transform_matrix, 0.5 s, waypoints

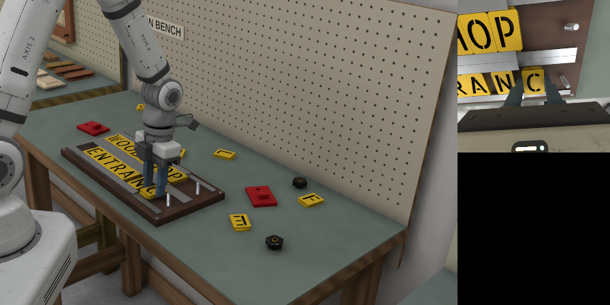R 327 -238 41, -7 7 -100, -67 -74 0, 37. Base. Camera -721 -470 651, 90 6 -43, 9 -99 6
matrix: 0.739 -0.670 -0.071 0.327 -0.667 -0.742 0.066 -0.238 -0.097 -0.002 -0.995 0.041; gripper: 0.037
base: 0.000 0.000 0.000

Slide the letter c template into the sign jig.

matrix: 0.737 -0.675 -0.007 0.328 -0.675 -0.737 0.009 -0.239 -0.012 -0.002 -1.000 0.036; gripper: 0.029
